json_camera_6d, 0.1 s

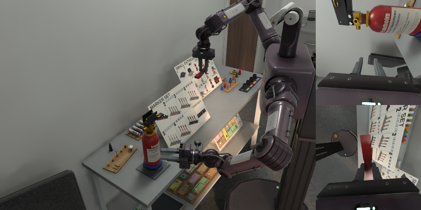R 251 -196 1556, 8 83 55, -85 -23 47, 21. L 24 217 1248, -98 -6 19, 5 85 53, 32. Base. Camera 1084, -7 -84 -54
{"right": {"position": [0.251, -0.196, 1.556], "rotation": [-0.520, 0.501, -0.691, -0.850, -0.231, 0.473], "gripper": 0.021}, "left": {"position": [0.024, 0.217, 1.248], "rotation": [0.193, -0.528, 0.827, 0.053, 0.848, 0.528], "gripper": 0.032}, "base": [0.000, 0.000, 0.000]}

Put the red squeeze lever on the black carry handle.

{"right": {"position": [0.253, -0.198, 1.557], "rotation": [-0.521, 0.498, -0.693, -0.850, -0.231, 0.473], "gripper": 0.000}, "left": {"position": [0.026, 0.214, 1.248], "rotation": [0.194, -0.526, 0.828, 0.051, 0.849, 0.527], "gripper": 0.032}, "base": [0.012, 0.018, 0.012]}
